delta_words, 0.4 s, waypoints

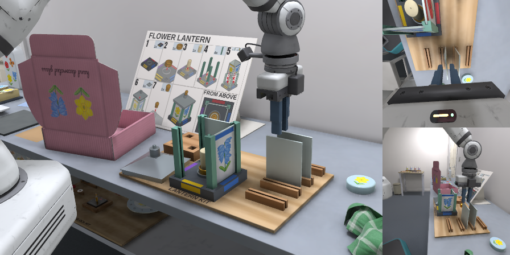R 165 339 872, 0 100 0, 62 0 79, 17. Base. Camera 488, -2 35 94, 100 6 0

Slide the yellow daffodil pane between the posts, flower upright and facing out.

R left 1 down 30 near 1 B500500500
